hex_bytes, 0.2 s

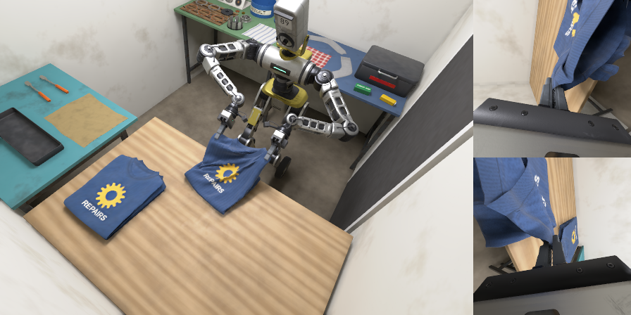R -17 919 801, -44 48 -76, -23 -88 -41, 5. L 213 905 681, -50 43 -75, 24 90 35, 3. Base. Camera 1841, 7 80 60, 100 -8 0

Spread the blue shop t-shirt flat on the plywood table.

8008E87C180A7EB811F108106DB79278281B807FFF800800800
